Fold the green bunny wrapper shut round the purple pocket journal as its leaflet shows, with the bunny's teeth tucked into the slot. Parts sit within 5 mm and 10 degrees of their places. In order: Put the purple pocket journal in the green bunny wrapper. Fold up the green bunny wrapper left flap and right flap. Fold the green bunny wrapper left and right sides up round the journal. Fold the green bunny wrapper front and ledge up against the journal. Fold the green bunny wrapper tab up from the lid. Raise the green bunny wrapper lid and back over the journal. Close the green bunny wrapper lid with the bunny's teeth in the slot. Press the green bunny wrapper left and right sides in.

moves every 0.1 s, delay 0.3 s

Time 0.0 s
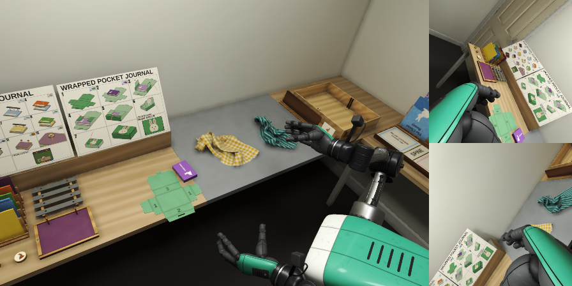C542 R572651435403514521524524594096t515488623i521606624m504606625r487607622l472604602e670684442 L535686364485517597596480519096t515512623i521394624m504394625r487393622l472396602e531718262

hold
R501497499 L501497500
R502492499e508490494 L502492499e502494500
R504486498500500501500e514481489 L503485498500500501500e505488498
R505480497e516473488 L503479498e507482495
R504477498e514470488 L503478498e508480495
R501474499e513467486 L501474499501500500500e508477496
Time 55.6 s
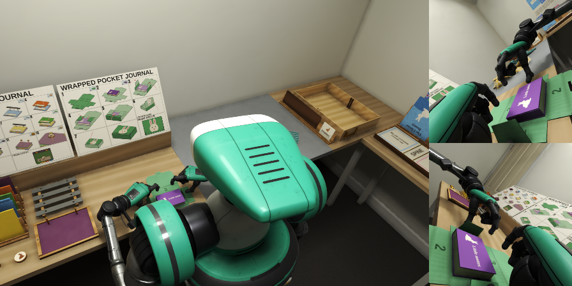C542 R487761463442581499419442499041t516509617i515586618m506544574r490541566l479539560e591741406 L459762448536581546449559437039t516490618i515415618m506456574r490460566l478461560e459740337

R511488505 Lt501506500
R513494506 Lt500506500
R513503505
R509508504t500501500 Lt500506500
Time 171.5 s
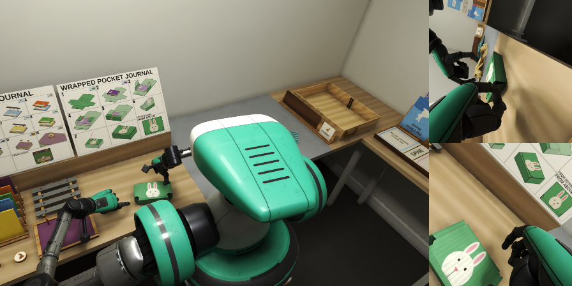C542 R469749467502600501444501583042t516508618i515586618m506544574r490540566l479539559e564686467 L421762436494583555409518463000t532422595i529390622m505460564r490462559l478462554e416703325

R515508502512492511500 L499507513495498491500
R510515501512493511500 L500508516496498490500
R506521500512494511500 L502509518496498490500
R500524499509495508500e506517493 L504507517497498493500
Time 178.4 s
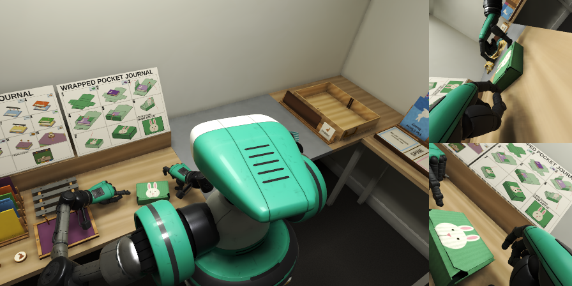C542 R478758471470591529435458563042t515508617i515586618m506544574r490540566l479539559e586695465 L420766447514587547420538454000t532422595i529390621m505460564r490462559l478462554e419712341

R508492500 L493492498
R517482500 L485482496
R523473500e525482499 L479472493
R525469498e528479498 L478467491
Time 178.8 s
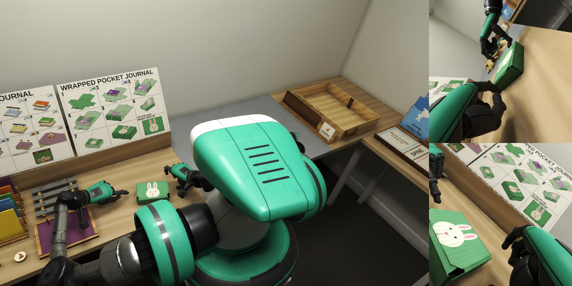C542 R479757471470591529434458563042t515508617i515586618m506544574r490540566l479539559e587694465 L418765447514587547420538454000t532422595i529390621m505460564r490462559l478462554e419712341

R521472497 L482471491
R515480498 L488479493
R508489499 L494489497
hold
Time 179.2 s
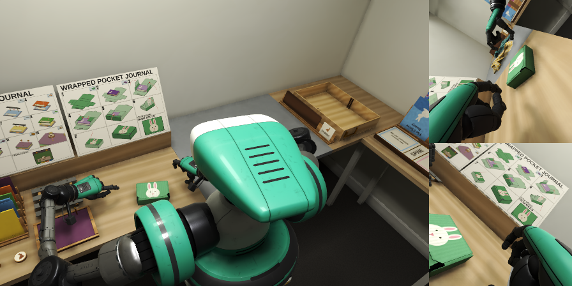C542 R489744471470591529435458563042t515508617i515586618m506544574r490540566l479539559e599687464 L410753443513587547420537454000t532422595i529390621m505460564r490462559l478462554e415706338

hold
L500500500
hold
hold
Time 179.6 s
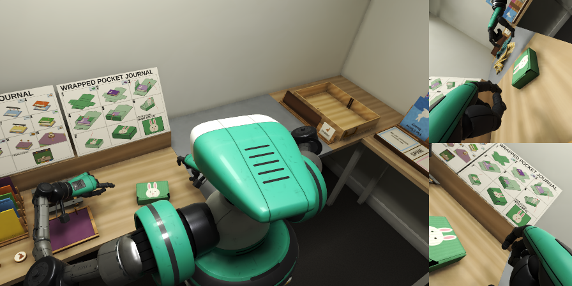C542 R491742471470591529434458563042t515508617i515586618m506544574r490540566l479539559e601685464 L408750442514587547420538454000t532422595i529390621m505460564r490462559l478462554e415705337

hold
hold
hold
hold
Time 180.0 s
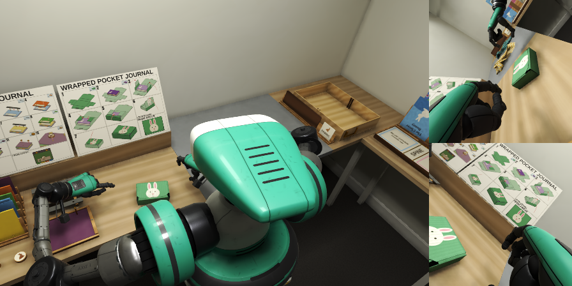C542 R491742471470591529434458563042t515508617i515586618m506544574r490540566l479539559e601685464 L408750442514587547420538454000t532422595i529390621m505460564r490462559l478462554e415705337

hold
hold
hold
hold
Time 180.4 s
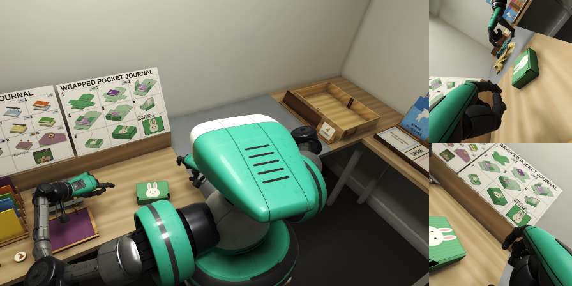C542 R491742471470591529434458563042t515508617i515586618m506544574r490540566l479539559e601685464 L408750442514587547420538454000t532422595i529390621m505460564r490462559l478462554e415705337

done
